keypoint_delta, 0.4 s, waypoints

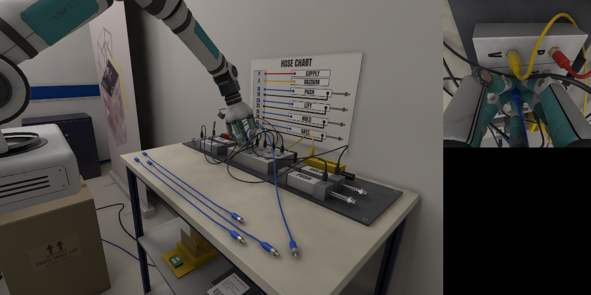R 94 242 828, 33 94 -8, 92 -34 -22, 6, tips 0 -15 143, 10 -3 145, 5 6 144, -6 7 144, -12 -2 145. Base. Camera 324, 0 30 95, 100 1 0

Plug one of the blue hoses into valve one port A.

R499510500495502502507497499t500517489i469510474m482476475r517477477l531507476 B500500500
